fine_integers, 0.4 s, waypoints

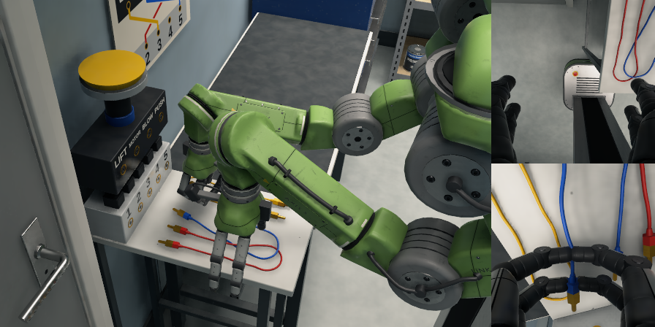R 521 -99 27, 0 0 -100, 32 95 0, 0, tips 18 -6 129, 18 4 129, -18 11 128, -18 -12 128. L 358 152 187, 0 0 -100, 0 -100 0, 126, tips 18 74 147, 18 -74 147, -18 -74 147, -18 74 147. Base. Camera 186 722 932, 21 -71 -67, -95 -30 3
52097,-9908,2736,5071,30965,46,0,1841,-615,12886,1842,406,12912,-1842,1065,12845,-1842,-1209,12753,35764,15226,18707,31397,4,-22,12610,1842,7400,14657,1842,-7407,14654,-1842,-7407,14654,-1842,7408,14653,0,0,0

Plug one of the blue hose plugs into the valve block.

55729,-15238,3294,174,31070,-48,0,1841,1275,11388,1842,-2421,10482,-1842,-1724,10672,-1842,1515,10745,35753,15165,18713,31405,3,2,12610,1842,7400,14657,1842,-7407,14654,-1842,-7407,14654,-1842,7408,14653,-18,-8,-1
